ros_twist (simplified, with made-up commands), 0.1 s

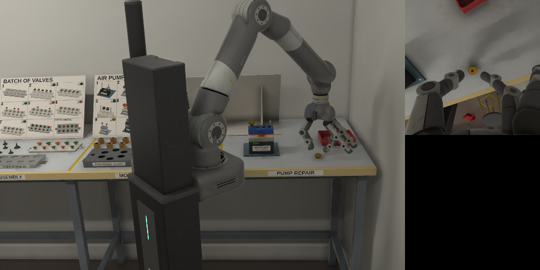R 591 12 850, -1 0 -100, 40 -92 0, 35, tips 0 -30 175, 30 125 157, 0 28 178, -30 125 157. Base. Camera -698 -1167 1521, 51 79 -33, 83 -56 -5

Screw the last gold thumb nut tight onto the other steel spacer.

twist: {linear: {x: 0.000, y: 0.000, z: 0.000}, angular: {x: 0.00, y: 0.00, z: 0.00}}
gripper: {position: 0.035}
thumb: {thumb_x: 0.000, thumb_y: 0.000, thumb_z: 0.000}
index: {index_x: 0.000, index_y: 0.000, index_z: 0.000}
middle: {middle_x: 0.000, middle_y: 0.000, middle_z: 0.000}
ring: {ring_x: 0.000, ring_y: 0.000, ring_z: 0.000}
cmd_vel: {linear: {x: 0.000, y: 0.000}, angular: {z: 0.00}}
